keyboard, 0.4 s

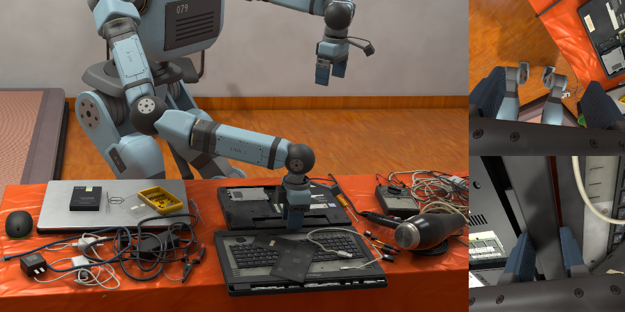R 196 813 1421, 0 100 3, 19 3 -98, 34. L 307 531 1761, 0 100 0, -56 0 -83, 94. Camera 850, 2 41 91, 100 -6 0

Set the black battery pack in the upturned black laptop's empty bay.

R> f1 z15
